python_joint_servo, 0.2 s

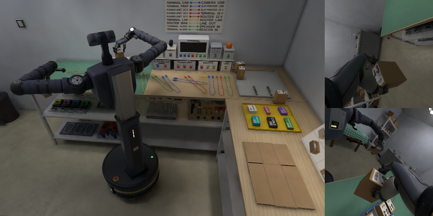R joints 101 75 -86 98 146 -77 -63, 448 -271 312, 1 34 -94, 4 94 34, 51, tips 15 13 124, 23 79 125, 6 79 125, -10 43 56, -22 41 51. L joints 118 72 -114 128 53 -93 53, 466 396 222, -9 49 -86, -99 -17 0, 73, tips 15 -1 124, 24 -89 126, 6 -90 125, -10 -43 56, -22 -42 51. Torso joints 680. Base. Camera -1222 477 1091, 64 -46 -62, -60 -80 -3
right.servo_j([1.771, 1.308, -1.507, 1.708, 2.543, -1.343, -1.104])
right.gripper.move(0.051)
right.move_thumb(0.015, 0.013, 0.124)
right.move_index(0.023, 0.079, 0.125)
right.move_middle(0.006, 0.079, 0.125)
right.move_ring(-0.010, 0.043, 0.056)
right.move_little(-0.022, 0.041, 0.051)
left.servo_j([2.068, 1.256, -1.992, 2.232, 0.920, -1.632, 0.929])
left.gripper.move(0.073)
left.move_thumb(0.015, -0.001, 0.124)
left.move_index(0.024, -0.089, 0.126)
left.move_middle(0.006, -0.090, 0.125)
left.move_ring(-0.010, -0.043, 0.056)
left.move_little(-0.022, -0.042, 0.051)
torso.move(0.680)
base.move(0.000, 0.000, 0.000)

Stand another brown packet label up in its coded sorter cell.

right.servo_j([1.733, 1.240, -1.510, 1.618, 2.481, -1.254, -1.073])
right.gripper.move(0.036)
right.move_thumb(0.016, 0.039, 0.119)
right.move_index(0.023, 0.068, 0.123)
right.move_middle(0.005, 0.068, 0.122)
right.move_little(-0.021, 0.041, 0.051)
left.gripper.move(0.058)
left.move_thumb(0.016, -0.029, 0.123)
left.move_index(0.023, -0.076, 0.125)
left.move_middle(0.006, -0.077, 0.124)
left.move_ring(-0.011, -0.043, 0.056)
